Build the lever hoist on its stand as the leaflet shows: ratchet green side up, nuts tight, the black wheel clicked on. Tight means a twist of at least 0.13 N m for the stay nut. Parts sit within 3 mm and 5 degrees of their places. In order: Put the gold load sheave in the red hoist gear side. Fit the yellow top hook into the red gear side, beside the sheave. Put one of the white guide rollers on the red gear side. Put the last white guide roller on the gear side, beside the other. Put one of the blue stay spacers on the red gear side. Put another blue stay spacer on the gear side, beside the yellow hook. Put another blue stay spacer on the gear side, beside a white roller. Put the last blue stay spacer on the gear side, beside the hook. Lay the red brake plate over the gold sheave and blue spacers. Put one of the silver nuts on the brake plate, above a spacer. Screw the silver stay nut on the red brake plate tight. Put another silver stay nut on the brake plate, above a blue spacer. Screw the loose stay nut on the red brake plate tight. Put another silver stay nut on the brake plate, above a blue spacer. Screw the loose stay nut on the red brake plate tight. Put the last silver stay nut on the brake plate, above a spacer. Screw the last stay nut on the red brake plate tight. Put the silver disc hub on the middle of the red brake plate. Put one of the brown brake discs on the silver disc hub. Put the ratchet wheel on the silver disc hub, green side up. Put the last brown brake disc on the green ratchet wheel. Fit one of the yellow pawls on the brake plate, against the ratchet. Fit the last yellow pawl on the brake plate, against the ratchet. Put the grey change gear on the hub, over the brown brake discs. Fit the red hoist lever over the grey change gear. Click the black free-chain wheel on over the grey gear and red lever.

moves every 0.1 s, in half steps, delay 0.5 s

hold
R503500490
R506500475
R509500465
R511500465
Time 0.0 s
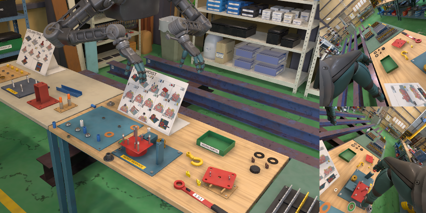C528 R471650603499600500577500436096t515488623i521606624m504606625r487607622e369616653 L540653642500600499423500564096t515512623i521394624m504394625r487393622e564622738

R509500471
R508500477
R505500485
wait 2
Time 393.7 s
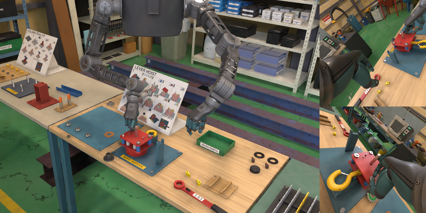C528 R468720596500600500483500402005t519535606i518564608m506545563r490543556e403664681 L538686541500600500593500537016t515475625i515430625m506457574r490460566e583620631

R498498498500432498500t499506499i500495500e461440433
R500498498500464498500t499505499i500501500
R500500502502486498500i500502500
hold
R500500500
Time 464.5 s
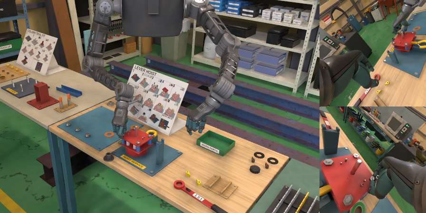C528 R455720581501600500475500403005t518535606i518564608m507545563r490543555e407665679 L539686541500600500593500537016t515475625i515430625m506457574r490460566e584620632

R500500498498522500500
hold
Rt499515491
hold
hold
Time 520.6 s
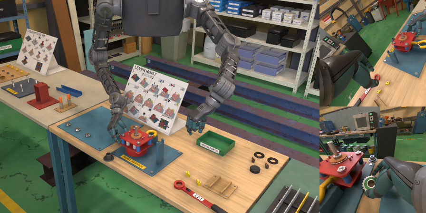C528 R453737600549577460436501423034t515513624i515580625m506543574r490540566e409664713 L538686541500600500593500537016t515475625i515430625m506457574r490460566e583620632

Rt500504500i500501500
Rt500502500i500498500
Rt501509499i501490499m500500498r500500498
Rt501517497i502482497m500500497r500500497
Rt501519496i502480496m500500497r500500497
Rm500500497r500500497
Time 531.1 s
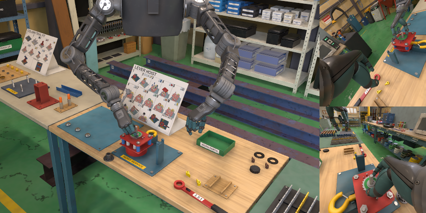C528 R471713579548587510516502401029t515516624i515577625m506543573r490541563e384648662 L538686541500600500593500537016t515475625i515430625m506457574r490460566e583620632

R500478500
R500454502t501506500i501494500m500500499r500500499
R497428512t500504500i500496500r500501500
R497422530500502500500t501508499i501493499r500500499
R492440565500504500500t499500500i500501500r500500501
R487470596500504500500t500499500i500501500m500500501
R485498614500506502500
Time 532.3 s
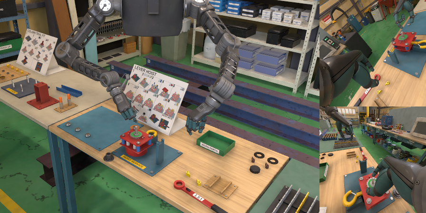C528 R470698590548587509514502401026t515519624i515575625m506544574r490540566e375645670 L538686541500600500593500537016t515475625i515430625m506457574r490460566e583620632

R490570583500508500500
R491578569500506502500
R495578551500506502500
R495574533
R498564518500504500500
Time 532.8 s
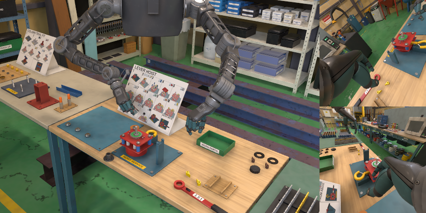C528 R465704617548588505507501400027t515518624i515576625m506544575r490540566e368642691 L538686541499600500593500537016t515475625i515430625m506457574r490460566e583620632

R499554510
R502538504
R502526502
R502512500
R502504500
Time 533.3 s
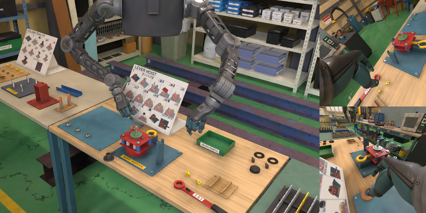C528 R463723633547588502502502400027t515518624i515576625m506544575r490540566e373646708 L538686541500600500593500537016t515475625i515430625m506457574r490460566e583620632

hold
hold
hold
hold
R502502500
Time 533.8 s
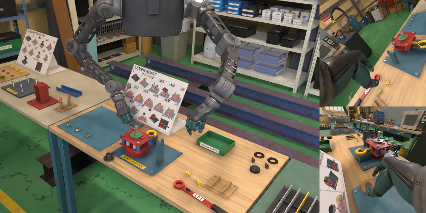C528 R463732634548588502501501400027t515518624i515576625m506544575r490540566e378649711 L538686541500600500593500537016t515475625i515430625m506457574r490460566e583620632

R504504500
R508504501
R508504501
R508504501500500498500
R506506501
R504508502
R502510500
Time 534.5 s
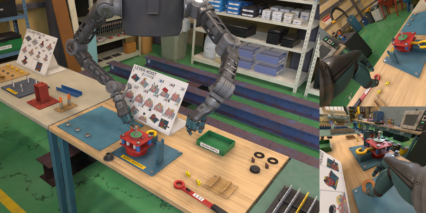C528 R464732634547588502501502400027t515518624i515576625m506544575r490540566e379650711 L538686541500600500593500537016t515475625i515430625m506457574r490460566e583620632

R500512500
R500512500
R500510500
R500508500
R500506498
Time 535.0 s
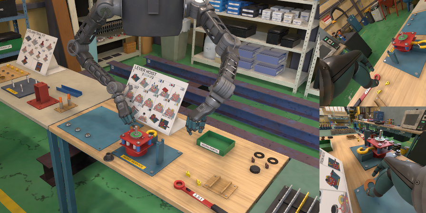C528 R466734635548588502501501400027t515518624i515576625m506544575r490540566e380651711 L538686541500600500593500537016t515475625i515430625m506457574r490460566e583620632

R500506500
R500506500
R500508500
R500508500
R500508500
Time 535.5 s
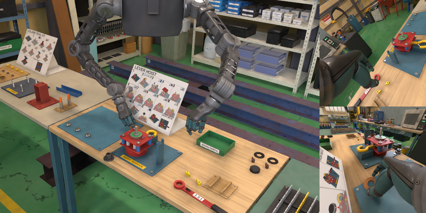C528 R465736635548588502501501400027t515518624i515576625m506544575r490540566e382652712 L538686541500600500593500537016t515475625i515430625m506457574r490460566e583620632

R500508500
R500500500
hold
hold
hold
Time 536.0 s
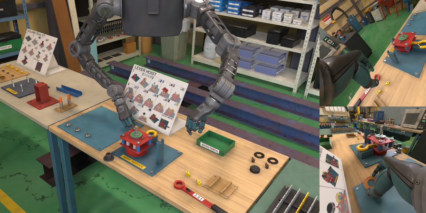C528 R466738635548588502501501400027t515518624i515576625m506544575r490540566e383652712 L538686541500600500593500537016t515475625i515430625m506457574r490460566e583620632

hold
Ri499501501
Rt500505500
Rt500506500i500495500m500500499r500500499
Rt500507499i501492498m500500497r500500497
Rt500507499i501490498
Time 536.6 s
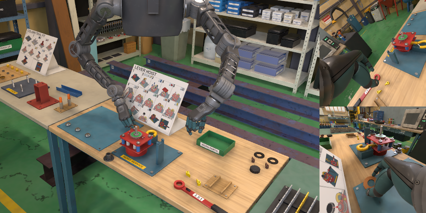C528 R466738634548588502501501400028t515517624i515577626m506544575r490540566e383653712 L538686541500600500593500537016t515475625i515430625m506457574r490460566e583620632

Rt500506499i501492499m500500497r500500497
Rt500507499i501494499m500500497r500501498
Rt500508499i501493499m500500497r500501498
Rt500509499i501492499r500501498
Rt500510498i501491498m500500498r500500498
Rt500511498i501490498m500500498r500500498
Rt500512497i501488497m500500498r500500498
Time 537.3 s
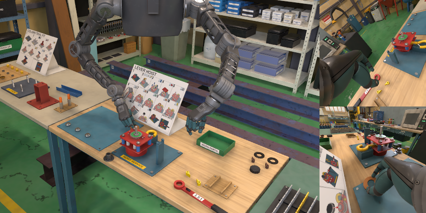C528 R466738634548588502501501400020t516522624i516571625m506544571r490540563e383652712 L538686541500600500593500537016t515475625i515430625m506457574r490460566e583620632

Rt500513497i501487497m500500498r500501498
Rt500515497i501486497
Rt501516496i502485496m500501498r500501499
hold
Rt501518495i502483495m500501498r500500498
hold
R500498500
R500480500
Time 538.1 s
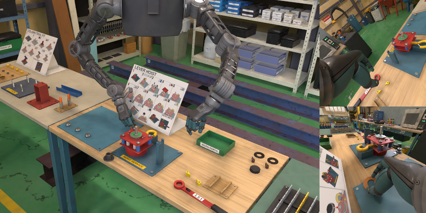C528 R466738634548588502501501400020t516523624i516571625m506544566r490542558e383652712 L538686541500600500593500537016t515475625i515430625m506457574r490460566e583620632

R500456496t501515496i501486496m500500499r500501499
R502430480t501509498i500492498
R504416461500502500500t501507499i500494499
R506412439
R507416425t501508499i501493499
R508422413t501510498i501491498
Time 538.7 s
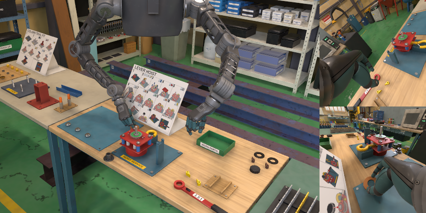C528 R466737635548588502501502400020t515523624i516571625m506545563r490542556e382652712 L538686541500600500593500537016t515475625i515430625m506457574r490460566e583620632

R507428409t501507498i501493498e492500420
R509436405e500502418
R509442401t501506499e508504419
R511448401500502500500i500494499e517506422
R509454403
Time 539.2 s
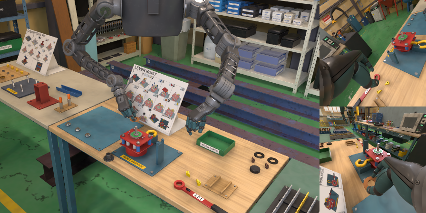C528 R467717623548588501500501400020t515523624i515571625m506545562r490543555e376649703 L538686541500600500593500537016t515475625i515430625m506457574r490460566e583620632

R508464411
R506476419
R506494435
R503506451
R502516474
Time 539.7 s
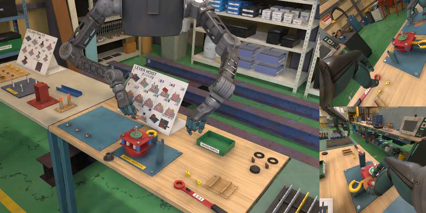C528 R469701599548588501499502400021t515522624i516571625m506545562r490543555e377650683 L538686541500600500593500537016t515475625i515430625m506457574r490460566e583620632

R501518490
R502514500
hold
hold
hold
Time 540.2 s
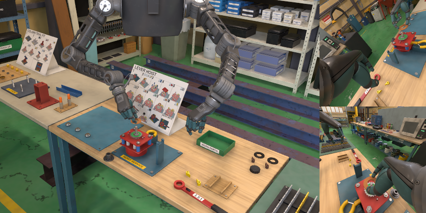C528 R471697581548588501499502400020t515523624i515571625m506545562r490543555e383651669 L538686541500600500593500537016t515475625i515430625m506457574r490460566e583620632

hold
R498510498502500500500
R497522494504500500500
R499530494508500499500
R499532494510500499500
R499532494510500501500
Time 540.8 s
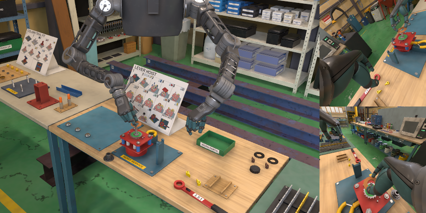C528 R471699580548588501499502400020t515523624i515571625m506545562r490543555e384652669 L538686541500600500593500537016t515475625i515430625m506457574r490460566e583620632

R499532494508500501500
R502526498506500499500
R498520498
R498510500
hold
